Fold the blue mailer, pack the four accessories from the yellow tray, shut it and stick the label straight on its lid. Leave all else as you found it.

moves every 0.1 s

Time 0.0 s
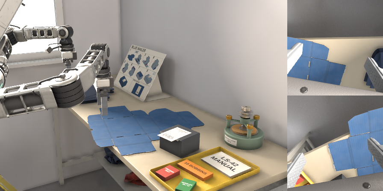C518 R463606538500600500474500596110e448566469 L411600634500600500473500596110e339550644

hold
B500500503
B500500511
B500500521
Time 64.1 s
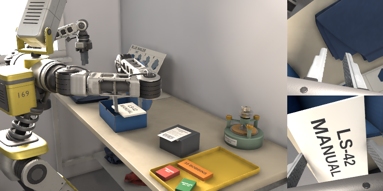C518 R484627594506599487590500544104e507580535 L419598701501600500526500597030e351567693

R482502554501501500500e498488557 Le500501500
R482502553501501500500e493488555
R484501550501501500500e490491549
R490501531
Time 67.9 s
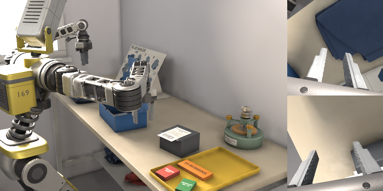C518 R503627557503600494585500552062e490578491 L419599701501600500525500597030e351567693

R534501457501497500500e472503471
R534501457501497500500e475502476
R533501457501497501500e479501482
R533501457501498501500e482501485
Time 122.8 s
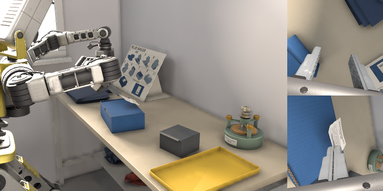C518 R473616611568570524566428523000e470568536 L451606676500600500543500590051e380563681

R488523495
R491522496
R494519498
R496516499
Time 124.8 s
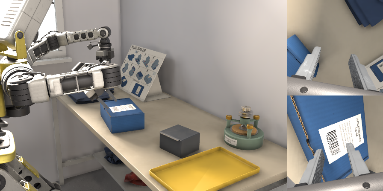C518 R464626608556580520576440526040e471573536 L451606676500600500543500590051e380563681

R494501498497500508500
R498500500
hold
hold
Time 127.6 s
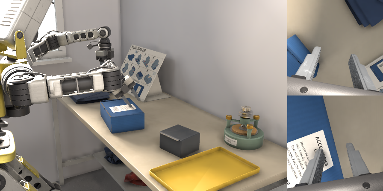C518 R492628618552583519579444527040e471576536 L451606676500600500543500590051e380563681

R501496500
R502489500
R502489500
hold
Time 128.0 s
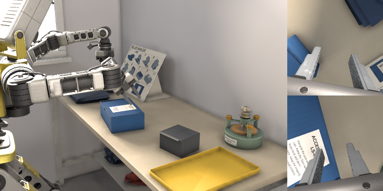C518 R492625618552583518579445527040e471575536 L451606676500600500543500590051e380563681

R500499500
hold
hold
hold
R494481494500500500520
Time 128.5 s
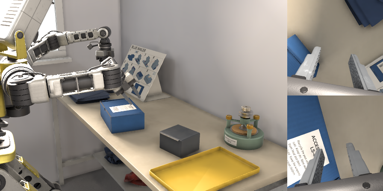C518 R492624617552583518579445527040e471574536 L451606676500600500543500590051e380563681

R489462485
R488456476
R489462469
R490464465
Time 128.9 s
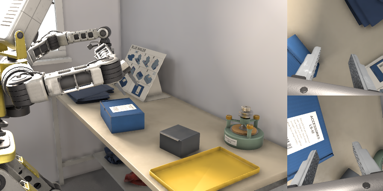C518 R487608608552583519579444527060e472566527 L451606676500600500543500590051e380563681

R491466467
R494479480
R498493493
hold
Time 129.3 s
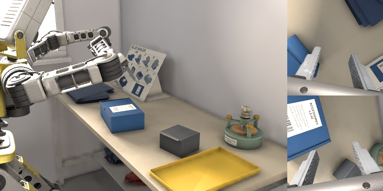C518 R485598599552583519579444527060e472561519 L451606676500600500543500590051e380563681

hold
R507516512
R513531525
R515539531
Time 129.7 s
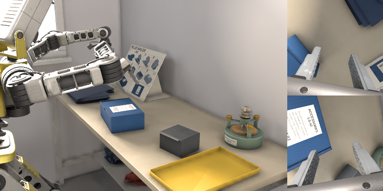C518 R489607606552583518579445527060e473564524 L451606676500600500543500590051e380563681

R515537530
R514537529
R513537527
R509533517
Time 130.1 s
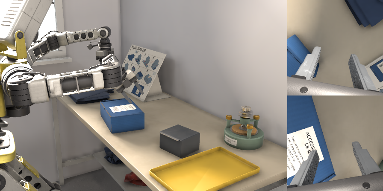C518 R494623618552584518579445527060e471573535 L451606676500600500543500590051e380563681

R503527507
R500516501
R499506500
R498499500
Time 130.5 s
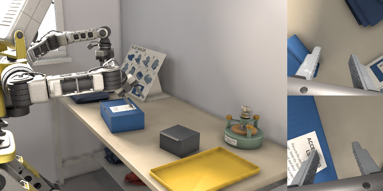C518 R495626618553583518579444527059e471576536 L451606676500600500543500590051e380562681

R494491498
R482491494e501490495
R475496491
R480508493
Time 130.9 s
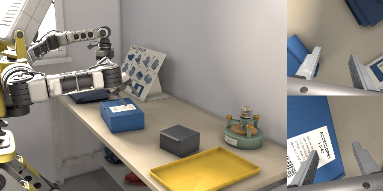C518 R487624616552583519579444527060e471573535 L451606676500600500543500590051e380562681

R491516497
R498513499
R499506500
R497499499
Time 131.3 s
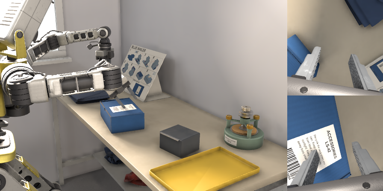C518 R486627615553583519578444526059e471575535 L451606676500600500543500590051e380562681

R493492498
R483491494
R476496491
R481508494
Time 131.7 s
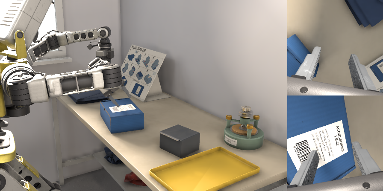C518 R478625613552583519579444527060e471573534 L451606676500600500543500590051e380562681

R491516497
R497513499
hold
hold
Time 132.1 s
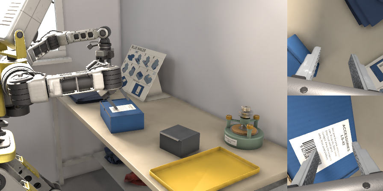C518 R477627612553583519578444526059e472574534 L451606676500600500543500590051e380562681

R497484496
R495462491
R497451478
R497457466
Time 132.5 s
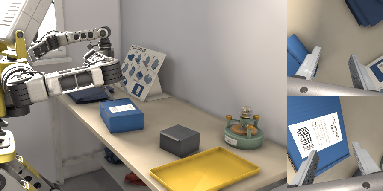C518 R475612605552583519579444527060e472568530 L451606676500600500543500590051e380562681

R497460460
R497464462
R498477476
R499492491
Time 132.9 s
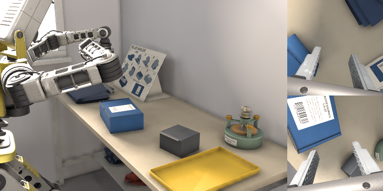C518 R474600593552583519579444527060e473561516 L451606676500600500543500590051e380562681

hold
hold
hold
hold
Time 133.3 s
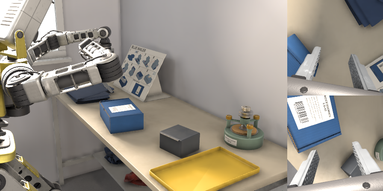C518 R474600593552583518579445527060e473561516 L451606676500600500543500590051e380562681

hold
hold
hold
hold
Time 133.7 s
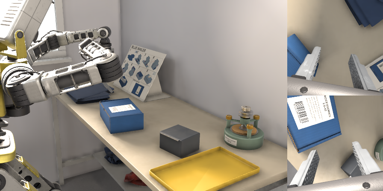C518 R474600593552583518579445527060e473561516 L451606676500600500543500590051e380562681

done
